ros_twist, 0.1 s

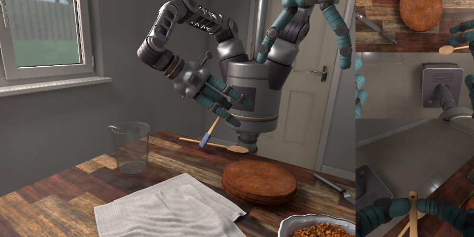R 689 140 1026, -57 58 -58, 67 74 7, 9, tips 0 -22 209, 37 124 232, 0 15 211, -37 125 232. L 686 374 1219, 0 0 -100, 0 -100 0, 202, tips 0 120 232, 37 -117 234, 0 -117 234, -37 -117 234. Camera 1532 522 1251, -77 -56 -29, -59 81 1

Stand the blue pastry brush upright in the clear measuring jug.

right_twist: {linear: {x: 0.139, y: -0.037, z: 0.174}, angular: {x: 0.29, y: 0.30, z: -0.61}}
right_gripper: {position: 0.000}
right_thumb: {thumb_x: 0.000, thumb_y: 0.000, thumb_z: 0.000}
right_index: {index_x: 0.000, index_y: 0.000, index_z: 0.000}
right_middle: {middle_x: 0.000, middle_y: 0.000, middle_z: 0.000}
right_ring: {ring_x: 0.000, ring_y: 0.000, ring_z: 0.000}
left_twist: {linear: {x: 0.000, y: 0.001, z: 0.000}, angular: {x: 0.00, y: 0.00, z: 0.00}}
left_gripper: {position: 0.202}
left_thumb: {thumb_x: 0.000, thumb_y: 0.000, thumb_z: 0.000}
left_index: {index_x: 0.000, index_y: 0.000, index_z: 0.000}
left_middle: {middle_x: 0.000, middle_y: 0.000, middle_z: 0.000}
left_ring: {ring_x: 0.000, ring_y: 0.000, ring_z: 0.000}
